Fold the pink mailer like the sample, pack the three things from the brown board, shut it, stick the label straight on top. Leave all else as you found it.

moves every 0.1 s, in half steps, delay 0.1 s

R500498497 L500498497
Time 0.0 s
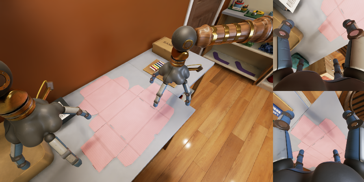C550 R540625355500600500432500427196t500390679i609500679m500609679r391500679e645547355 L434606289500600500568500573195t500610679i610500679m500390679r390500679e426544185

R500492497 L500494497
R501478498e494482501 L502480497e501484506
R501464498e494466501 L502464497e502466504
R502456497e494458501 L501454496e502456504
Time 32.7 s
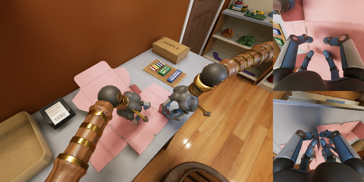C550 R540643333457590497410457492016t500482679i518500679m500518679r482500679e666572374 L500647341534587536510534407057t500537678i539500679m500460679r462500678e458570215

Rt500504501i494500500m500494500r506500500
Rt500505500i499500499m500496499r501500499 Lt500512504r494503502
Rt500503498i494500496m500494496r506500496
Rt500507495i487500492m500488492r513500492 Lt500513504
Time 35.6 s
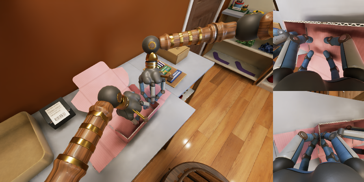C550 R521639350505589454400506501004t500488677i512501678m501512678r488498677e619559385 L500647342534587537510535407059t500538678i539500679m500460679r460500678e458570214

R532486470520500522500
R538490465523500525500
R541492462522500526500
R535494465515500522500t501508495i483493489m495483490 Lt500515505
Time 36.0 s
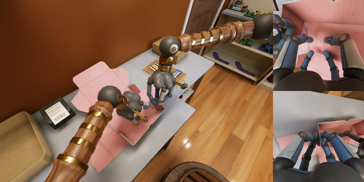C550 R527637345488595470401488501004t500489677i513501679m502512678r488499677e635559386 L500647342534587537510535407059t500539678i539500679m500460679r460500679e458570214

R518494478508498512500e530502497 Lr493500503
R503496492500498503500
R499496499 Lr493501503
Lt500513504
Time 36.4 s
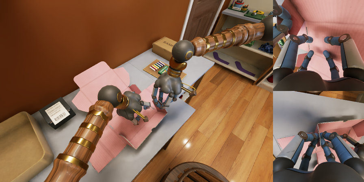C550 R530636342481595476402480500003t500489677i513500679m502511678r487499678e644560385 L500647342534587536510535407060t500540678i539500679m500460679r460500679e458570215

Rt501507496i484496491m496486491r514507492 Lr493501503
Rt500503498i493497496m498494496r506504497 Lt500512504
Rt500499500i501500500m500501500r499500500
Rt500499500m500501500 Lt500511504
Rt500498500i502500500m500502500r498500500 Lr494501502
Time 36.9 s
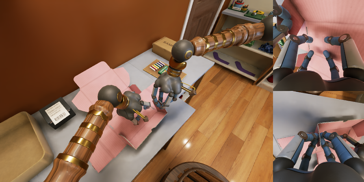C550 R531636342481595476402480500005t500488677i514501679m502512678r487499678e644560385 L500647342534587536510535407060t500540679i539500679m500460679r460500679e458570215

Rt500498500i502500500r497500500 Lt500510504
Rt500496500i505499500m500505500r495500500
Rt500490501i509499499m499510500r491501501
Rr493501501 Lt500510504
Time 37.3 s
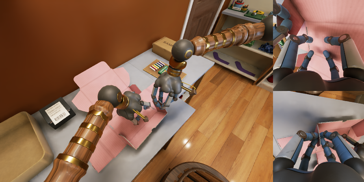C550 R531636342481595475402480499011t500485677i517501679m502515678r484499678e644560385 L500647341534587536510534407060t500540679i539500679m500460679r460499680e458570215

Rt500494501i505500500m498506501r495501501 Lr494501501
Lt500510503r494502501
Lt500510503
Lt500510503
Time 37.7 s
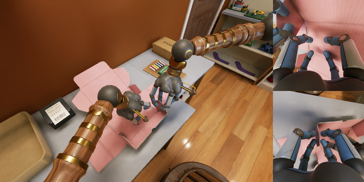C550 R531636342481595475402480499028t500476679i524500679m500524679r477500679e644560385 L500647341534587535510534407059t500539678i539500679m500460679r460499679e458570215

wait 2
R501458499 Lr495503502
R500422500500502500500 Lt500509504
R495438510493510501500
R491474517484518501500
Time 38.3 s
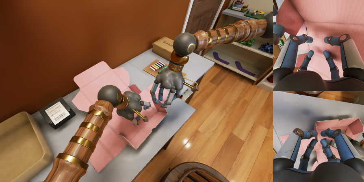C550 R531627342481595475402480500028t500476679i524500679m500524679r477500679e645557387 L500647341534587536510534407060t500539678i539500679m500460679r460499679e458570215

R491496522479522501500e516516491 Lt500509503
R489504524477524499500 Lr495504501
R488506525479526501500
R489506524477526502500
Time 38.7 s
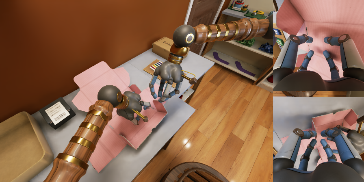C550 R528624346476591466403482518028t500476679i524500679m500524679r477500679e648560385 L500647341534587535510534407059t500539679i539500679m500460679r460499679e458570215

R490506525479526501500 Lr496504502
R489506524479526501500
R489506524479526501500
R491508522479526501500 Lt500508503
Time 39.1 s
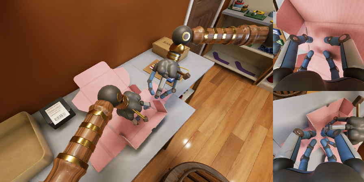C550 R526626351468584456409486540028t500476679i524500679m500524679r477500679e652567381 L500647341534587535510534407059t500539678i539500679m500460679r460499679e458570215

R489508524479526501500 Lr496504501
R489506524479526501500
R489506521477526502500e511526479 Lr496505501
R489506521480524502500
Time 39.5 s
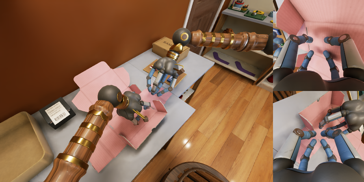C550 R523627356459576450419495559028t500476679i524500679m500524679r477500679e655573376 L500647341534587536510534407059t500539678i539500679m500460679r460499679e458570215

R495504513489516500500
hold
Lr497505502
Lt500507503
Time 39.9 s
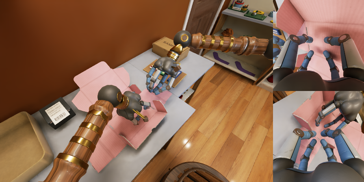C550 R521628359452571448427501568028t500476679i524500679m500524679r477500679e657576373 L500647341534587535510534407060t500539678i539500679m500460679r460500679e458570215

Rt500489500i507500500m500507500r507500500
Rt500489499r515500492 Lr497505501
Rt500475506i507500499m500516505r515500492
Rt500475505i507500499m500516505r515500491
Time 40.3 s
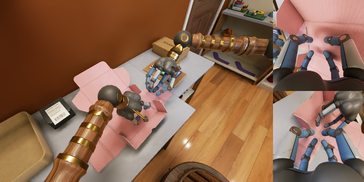C550 R521628359452571448427500568049t500463679i530500679m500531680r489500674e657576373 L500647342534587536510534407060t500539678i539500679m500460679r460500679e458570215

Rt500475504i507500499m500516504r514500490
Rt500474501i509500500m500517503r513500490
Rt500474500i510500501m500517503r513500490
Rt500474499i511500502m500517502r512500489
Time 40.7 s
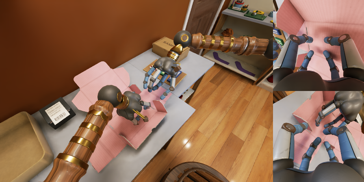C550 R521628359452571448427500568097t500433684i538500678m500549685r502500664e657576373 L500647341534587536510534407059t500539678i539500679m500460679r460500679e458570215

Rt500474496i512500501m500517501r512500488
Rt500474494i512500501m500517500r511500488
Rt500474493i511500501m500517500r510500488
Rt500475491i512500501m500517499r510500488 Lr498505501
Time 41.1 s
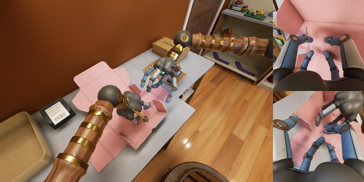C550 R521628359452571448427500568150t500400679i551500679m500569687r516500651e657576373 L500647341534587536510534407059t500539678i539500679m500460679r460500679e458570215

Rt500475489i512500500m500517498r509500487
Rt500498500i511500499m500506497r503500493
Rt500492497i511500499m500517497r504500492
Rt500485491i509500499m500517496r502500493
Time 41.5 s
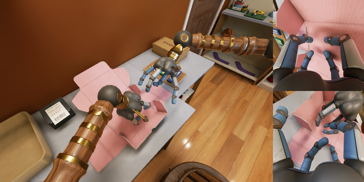C550 R521628359452571448427500568186t500379672i564500680m500585685r525500638e657576373 L500647341534587536510534407059t500539678i539500679m500460679r460500679e458570215

Rt500480488m500517496r502500492 Lt500506503
Rt500484490m500517495r501500494
Rt500490493m500517494r501500494
Rt500491493i501500500m500516493r501500494 Lt500507503r497505501
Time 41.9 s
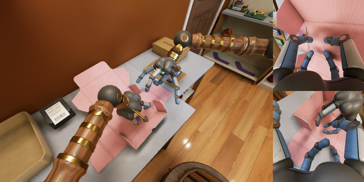C550 R521628359452571448427500568196t500359660i572500679m500606680r527500630e657576373 L500647341534587535510534407059t500539679i539500679m500460679r461500679e458570215

Rt500492493m500514493r500500494
Rm500513493r500500495
Rm500514492r500500495
Rm500512492r499500495
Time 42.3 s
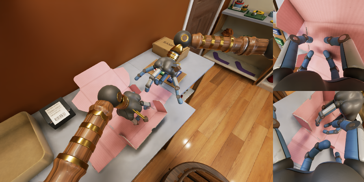C550 R521628359452571448427500568196t500350653i572500679m500624672r527500623e657576373 L500647341534587535510534407059t500539679i539500679m500460679r461500679e458570215

Rm500511492r499500495
Rm500510492r499500495
R499506499r499500495
R495540494 Lr496504501
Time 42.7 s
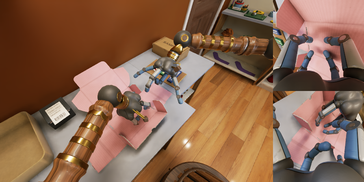C550 R521628359452571448427500568196t500349653i572500679m500637662r526500616e657576373 L500647341534587535510534407059t500539679i539500679m500460679r461500679e458570215

R491574490
R492582488e483532478
R495572494e485524481
R496564496t500501501e485522484
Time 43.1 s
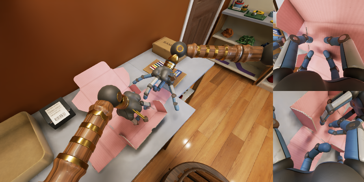C550 R520643358452571448427500568196t500349653i572500679m500639661r526500614e654582369 L500647341534587535510534406059t500539679i539500679m500460679r461500679e458570215

R494556497e482520487
R486538505e478510496
R475518512501500501500e469500504 Lt500508502
R471506507
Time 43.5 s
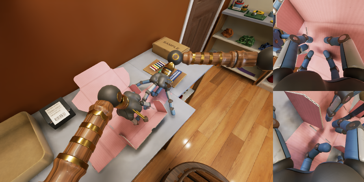C550 R517653358452571448427500568196t500350653i572500679m500639661r526500613e651586367 L500647341534587535510534406059t500539679i539500679m500460679r461501679e458570215

R470500497499500501500
R471498483497500503500 Lr496503502
R474496475497502503500 Lt500507503
R481486471 Lr495502502
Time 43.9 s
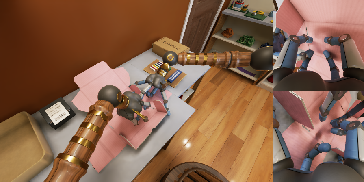C550 R511653357451569446426500568196t500350653i572500679m500639661r526500613e644586367 L500647342534587536510534407060t500539678i539500679m500460679r461501678e458570215

R490478474500500503500
R495484483t500499500m501502499
R496492487t500498498m504503498 Lt500507504
Rt500497496m507505497 Lr495501502
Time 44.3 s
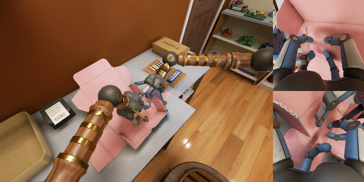C550 R509651354450568446427499568196t500350653i572500679m497640661r526500613e644587366 L500647342534587535510534407060t500539678i539500679m500460679r461501678e458570215

Rt500500499m509504498
Rt500502502m509503498 Lr495501502
Rt500518515m503496503
Rt500529520m501492505
